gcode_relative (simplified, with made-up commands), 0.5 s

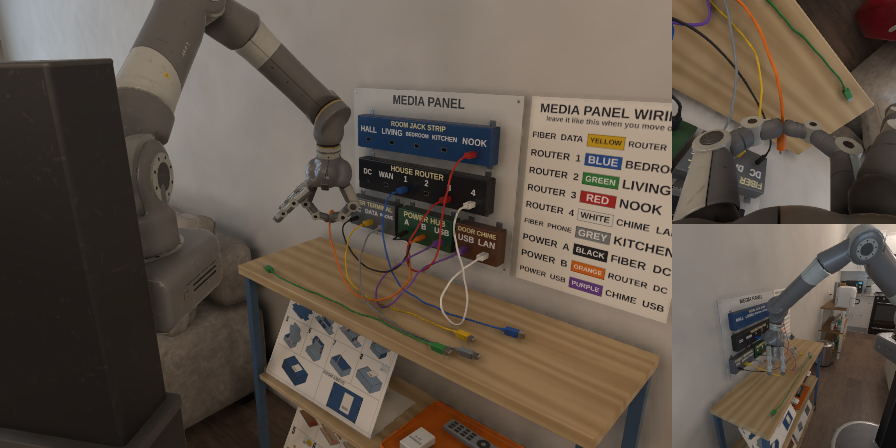R 656 -143 159, 14 6 -99, -10 99 5, 0, tips 0 -13 158, 30 126 155, 0 8 160, -30 126 155. Base. Camera -561 -465 582, 92 23 -33, 23 -97 -3

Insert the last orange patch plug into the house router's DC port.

G91 G1 X34.6 Y-8.5 Z31.5 A0.1 B0.9 C-19.7 S0.0
